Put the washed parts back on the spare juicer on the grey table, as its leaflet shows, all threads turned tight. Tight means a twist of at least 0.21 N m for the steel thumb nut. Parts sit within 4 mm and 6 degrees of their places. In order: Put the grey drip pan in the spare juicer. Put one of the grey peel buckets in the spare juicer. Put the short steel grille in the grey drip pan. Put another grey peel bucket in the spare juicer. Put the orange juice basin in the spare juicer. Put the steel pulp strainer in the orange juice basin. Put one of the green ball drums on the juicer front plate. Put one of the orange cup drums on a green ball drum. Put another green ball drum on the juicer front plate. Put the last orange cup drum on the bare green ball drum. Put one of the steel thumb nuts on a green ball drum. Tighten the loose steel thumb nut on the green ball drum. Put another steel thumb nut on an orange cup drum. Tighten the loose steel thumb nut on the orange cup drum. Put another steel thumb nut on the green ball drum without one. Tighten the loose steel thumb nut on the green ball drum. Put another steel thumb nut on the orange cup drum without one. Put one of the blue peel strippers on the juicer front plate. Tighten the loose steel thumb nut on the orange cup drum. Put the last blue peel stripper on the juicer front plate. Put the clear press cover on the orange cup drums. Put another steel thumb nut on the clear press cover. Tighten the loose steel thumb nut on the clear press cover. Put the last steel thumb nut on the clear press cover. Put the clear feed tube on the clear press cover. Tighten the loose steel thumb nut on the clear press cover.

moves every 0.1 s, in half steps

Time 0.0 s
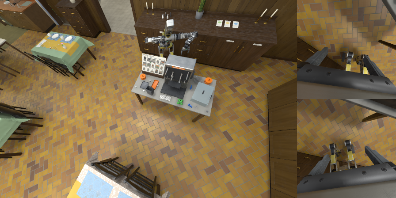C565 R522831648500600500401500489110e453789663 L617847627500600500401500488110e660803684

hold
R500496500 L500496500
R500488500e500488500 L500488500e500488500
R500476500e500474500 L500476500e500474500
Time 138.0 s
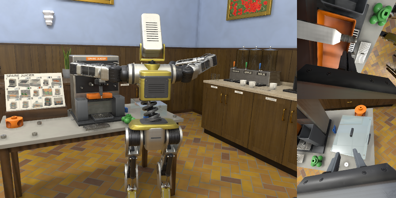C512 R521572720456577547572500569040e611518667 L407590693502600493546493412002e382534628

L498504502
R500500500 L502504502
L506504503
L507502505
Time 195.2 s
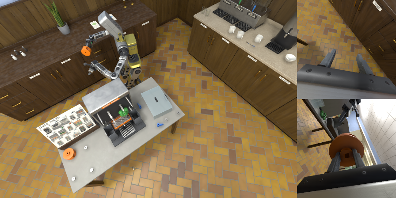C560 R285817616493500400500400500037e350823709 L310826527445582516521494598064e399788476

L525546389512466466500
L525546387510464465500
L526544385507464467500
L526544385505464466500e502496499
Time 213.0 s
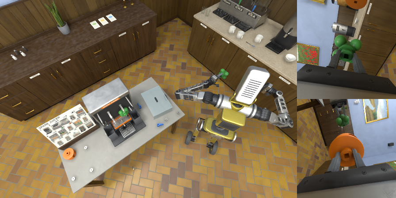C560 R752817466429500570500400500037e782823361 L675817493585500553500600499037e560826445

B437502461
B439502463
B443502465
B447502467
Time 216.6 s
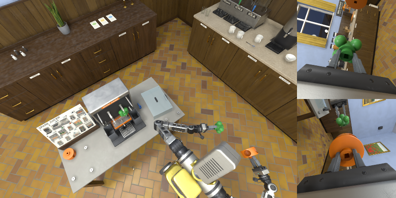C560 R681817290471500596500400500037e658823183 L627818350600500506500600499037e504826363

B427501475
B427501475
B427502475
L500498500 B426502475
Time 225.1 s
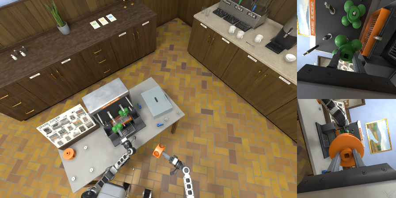C560 R509817301418500558500400500037e555823197 L413821352443500582501600501037e395849262

L493498510500500500500
hold
hold
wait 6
L499498504502500499500
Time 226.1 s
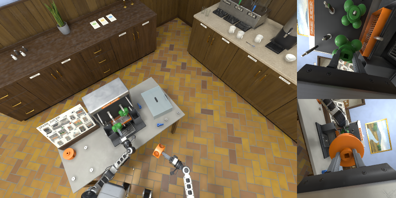C560 R509817301418500558500400500037e555823197 L413821353443500582501600501037e395849262

L500498508
L499498510503500497500
L496498513503500497500
L492498514503500497500
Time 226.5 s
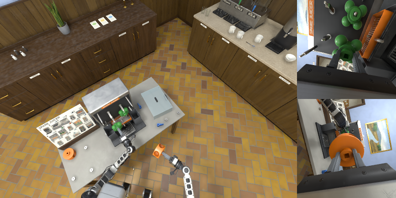C560 R509817301418500558500400500037e555823197 L412821355443500582504600502037e395848264

L489498516
L489498518
L486498519
L487498517
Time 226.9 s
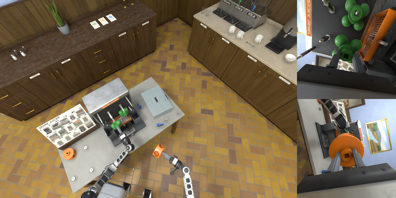C560 R509817301418500558500400500037e555823197 L410821359443500582505600503037e394847265

L487498515
L490498514
L492500512
L495500509
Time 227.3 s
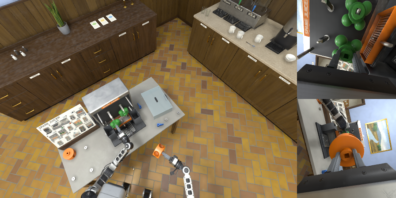C560 R509817301418500558500400500037e555823197 L407821362443500582505600503037e393846267

hold
L500500500500502500500
hold
hold
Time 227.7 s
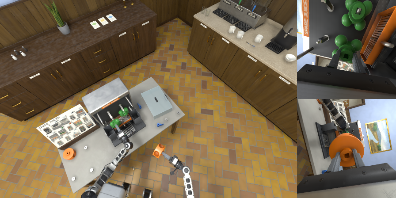C560 R509817301418500558500400500037e555823197 L407821362443500582505600503037e393846267

L496500507
L489500516
L482500528
L475500537
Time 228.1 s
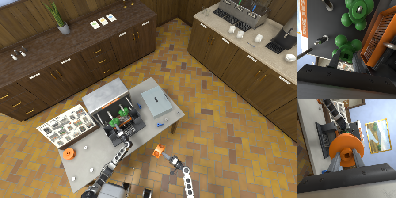C560 R509817301418500558500400500037e555823197 L405821366443500582504600503037e392845269

L475500537
L479500530
L485500523
L489500516
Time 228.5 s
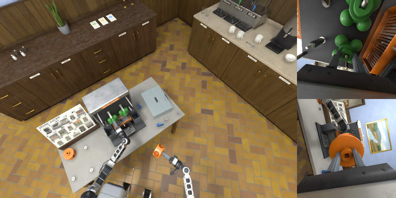C560 R509817301418500558500400500037e555823197 L400821373443500582504600503037e390842272

L495500509
L498500506
hold
hold
L499500502500500500523
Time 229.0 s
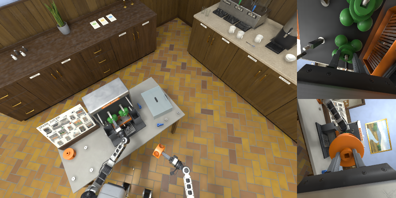C560 R509817301418500558500400500037e555823197 L399821374443500582505600503037e390842272

hold
hold
hold
L501500498
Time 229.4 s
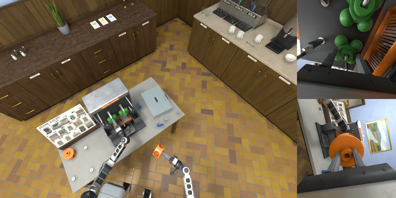C560 R509817301418500558500400500037e555823197 L399821374443500582505600503060e390841273

L507500490
L515500477
L525500461
L532500453
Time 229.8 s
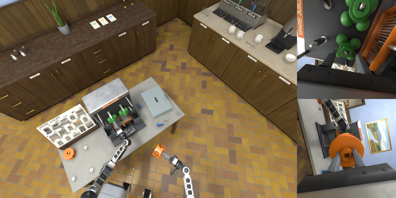C560 R509817301418500558500400500037e555823197 L403821368443500582505600503060e391843270

L528500460
L518500472
L508500486
hold
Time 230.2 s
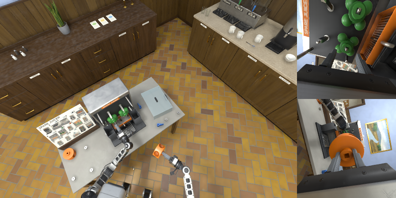C560 R509817301418500558500400500037e555823197 L407821363443500582505600503060e393846267

hold
hold
L481506493495500495504
L456512486491500489500
L426522475485500479500e458522478
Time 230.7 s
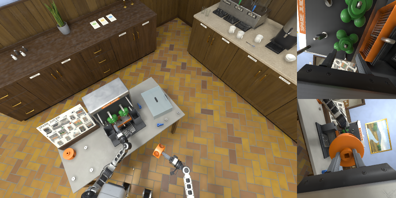C560 R509817301418500558500400500037e555823197 L403822361443505582509600500060e391847265

L405530467481498472500
L394532462479498471500
L392532462477496471500
L392532462478494469500
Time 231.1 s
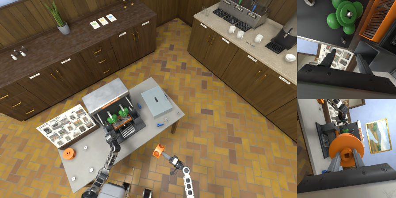C560 R509817301418500557500400500037e555823197 L380829353446530579530594484064e380853258

L392532462478494469500
L391532459475494470500
L393534458475494470500
L393534458477492471500
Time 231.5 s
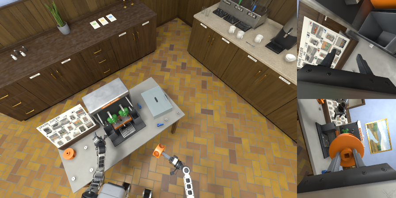C560 R509817301418500558500400500037e555823197 L356836344453556569552580470064e371854254

L393530458476492473500
L395530458475492472500
L395530458475490472500
L393530458475488472500
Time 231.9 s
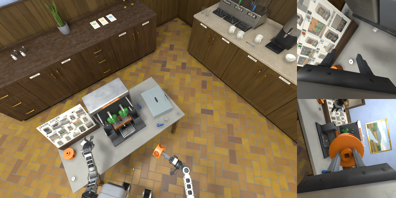C560 R509817301418500558500400500037e555823197 L333843335464576554569561461064e362851254

L394530456474488474500
L396528457473488476500
L396528457472488475500
L394528456472488475500
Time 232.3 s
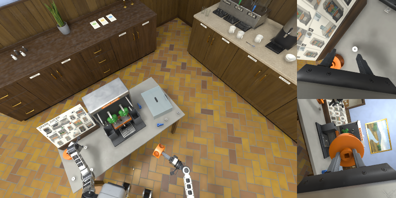C560 R509817301418500558500400500037e555823197 L310850325477591534583537458064e350844258

L396526457473488476500
L398524457473488478500
L400524458472488480500
L413526463476488483500
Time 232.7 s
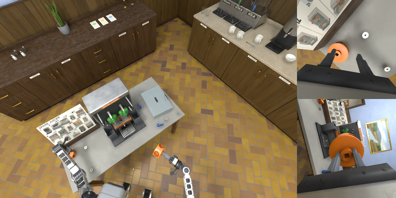C560 R509817301418500558500400500037e555823197 L287856316492599512591512460064e336831261

L426530469481490486500
L446540477486494492500
L468554487490496497500
L485556496
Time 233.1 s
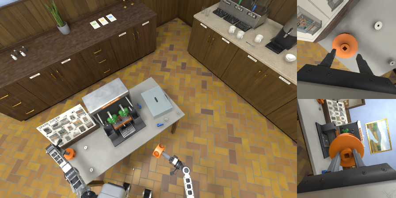C560 R509817301418500558500400500037e555823197 L275865311501600501594499465064e328819263

L496544499
L500526500
hold
L498502501500500500500
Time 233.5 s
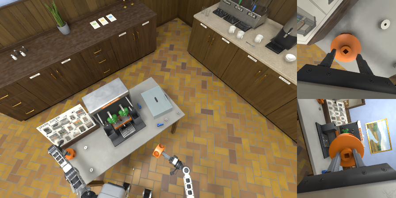C560 R509817301418500558500400500037e555823197 L275871310500600500594500465064e328820263

hold
L500498500
hold
hold
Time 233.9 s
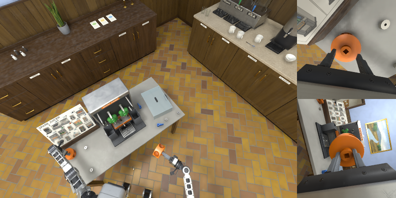C560 R509817301418500558500400500037e555823197 L274871311500600500594500465064e328819263

L500500500500508500500
L500500500500522500500
L498500499500540500500
L498500499500560500500
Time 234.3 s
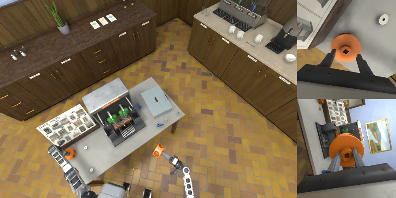C560 R509817301418500558500400500037e555823197 L274871311500600500586500449064e328819262

L498504499500564500500
L498510499500556500500
L498520499500538500500
L500528500500518500500
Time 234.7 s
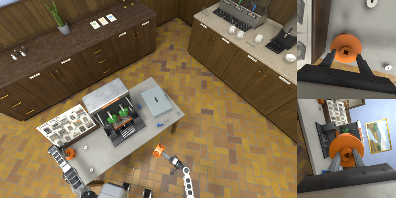C560 R509817301418500558500400500037e555823197 L274873310500600499559500419064e327818262

L501528502
L499520502502500501460
L500510500502500501460
L500502500500500500460
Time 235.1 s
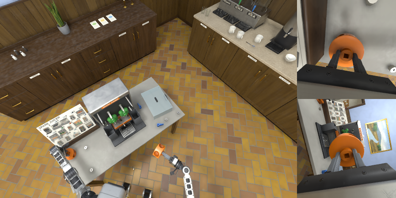C560 R509817301418500558500400500037e555823197 L274878311500600500557500418037e327818262

L500502500500500500490
L500500500500500500490
L500500500500500500490
hold
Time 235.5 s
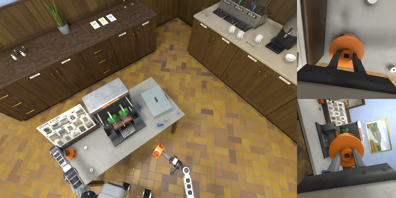C560 R509817301418500558500400500037e555823197 L274878311500600500557500418037e327818262

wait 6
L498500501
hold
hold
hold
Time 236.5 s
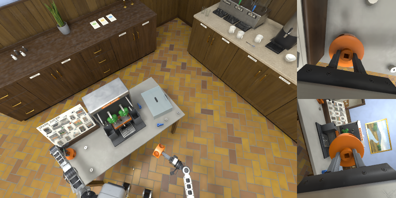C560 R509817301418500558500400500037e555823197 L274878311500600500557500418037e327818263

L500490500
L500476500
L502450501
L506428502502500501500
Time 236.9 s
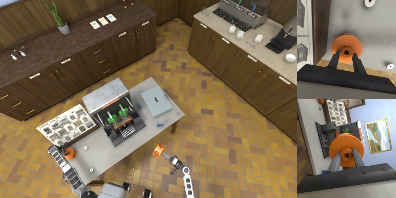C560 R509817301418500558500400500037e555823197 L274870311500600501557501418038e327818262

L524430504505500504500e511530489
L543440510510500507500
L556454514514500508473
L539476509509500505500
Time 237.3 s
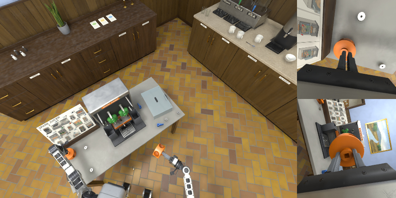C560 R509817301418500558500400500037e555823197 L283857313494599509557511418000e331827258

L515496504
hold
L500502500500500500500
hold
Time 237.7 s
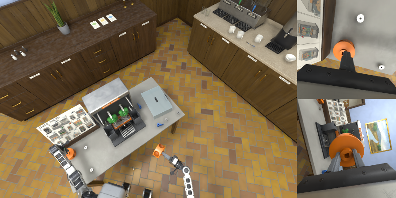C560 R509817301418500558500400500037e555823197 L284857314494599509557511418000e332829258

hold
L483502495495500496540
L465504490491500493540
L458514488490500493540
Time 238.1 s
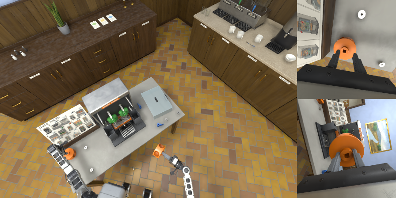C560 R509817301418500558500400500037e555823197 L279858312497600505557506418050e329825259

L458528488490500493525
L472542490493500496500
L487550494496500499500
L496544499
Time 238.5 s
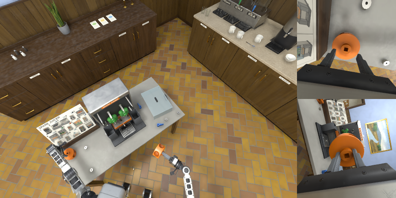C560 R509817301418500558500400500037e555823197 L274868310500600500557500418065e327817262

L499530502
L500516500
hold
hold
hold
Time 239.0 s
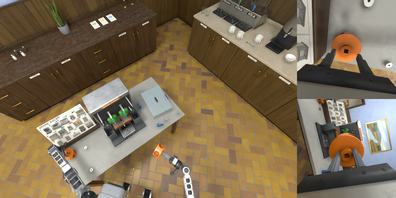C560 R509817301418500558500400500037e555823197 L274871310500600500557500418065e327818262

L499508502
L499518502
L500526500
L502528501
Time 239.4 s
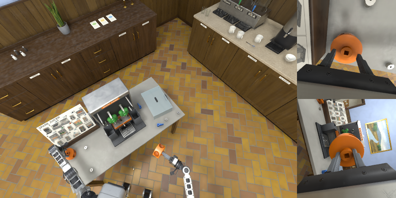C560 R509817301418500558500400500037e555823197 L274874311500600500557500418065e327818262

L502524501
L499514502
L498506499
hold
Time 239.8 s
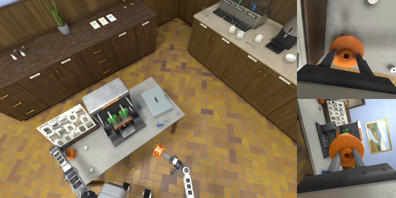C560 R509817301418500558500400500037e555823197 L274878311500600500557500418065e328818263

hold
L500500500500500500460
L500500500500500500460
L500500500500500500460
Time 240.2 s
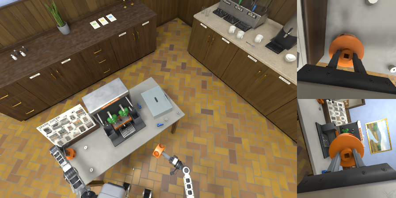C560 R509817301418500558500400500037e555823197 L274878311500600500557500418037e328818263

L500500500500500500490
L500500500500500500490
L500500500500500500490
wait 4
L500490500
L500476500
L502450501
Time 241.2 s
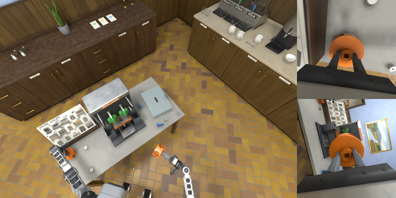C560 R509817301418500558500400500037e555823197 L274876311500600500557500418037e327818262

L506428502502500501500
L523426506507500504500
L543434510512500508500
L560448515516500511500
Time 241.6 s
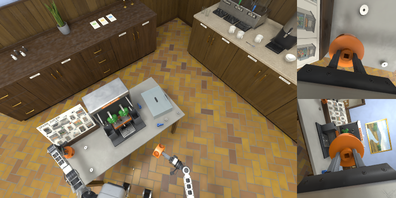C560 R509817301418500558500400500037e555823197 L279861312496600505557506418037e329824258

L576456519520500512500e545566488
L587462522521500514500
L595460524525500515500
L603456526527500516500
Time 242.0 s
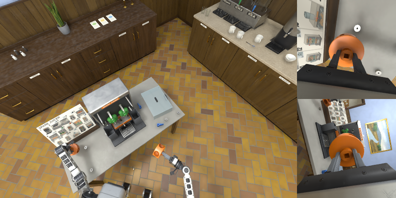C560 R509817301418500558500400500037e555823197 L297852317485597521555526421037e339838255

L605454527526500518500
L604454529526500518500
L604454529528502518500
L604452529528502518500e553526502
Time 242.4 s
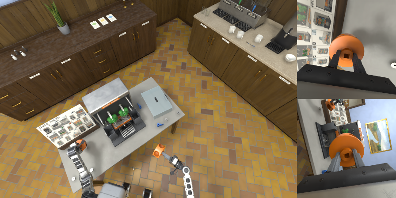C560 R509817301418500558500400500037e555823197 L320842323472587540550549428037e350847254

L604452529528500518500
L604450529529500516500
L605452527527502516500
L605452525526502518500
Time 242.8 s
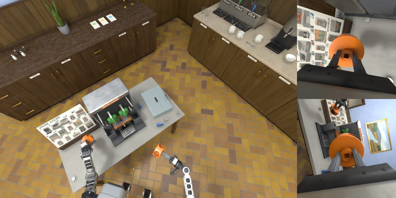C560 R509817301418500558500400500037e555823197 L343831329461573557542569440037e360850256

L603450524528500518500
L603450524528500518500e542500520
L603450524528502518500e547498525
L605452525526502518500e569502519
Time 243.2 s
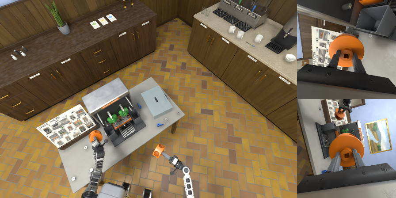C560 R509817301418500558500400500037e555823197 L366820334452553570531585457037e369850260

L603450524526502518500e597504510
L606448523528500518500e584496511
L606448521528500518500e557488518
L604448521528500518500
